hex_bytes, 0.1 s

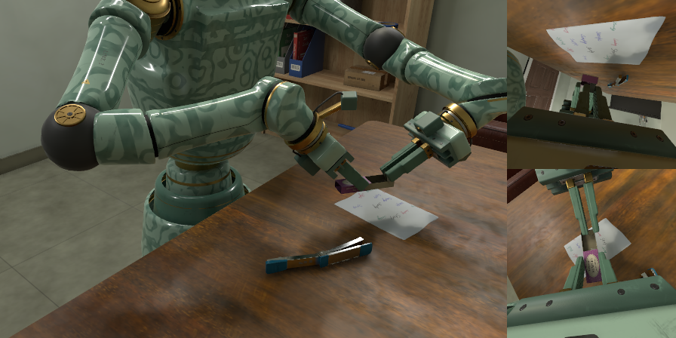R 181 373 700, 69 70 19, 26 0 -96, 26. L 244 362 709, -79 57 -22, 26 0 -97, 9. Camera 445, 0 45 89, 100 -1 0

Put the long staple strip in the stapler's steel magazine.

800800800800800800CE28037FA7EE800800800EF7
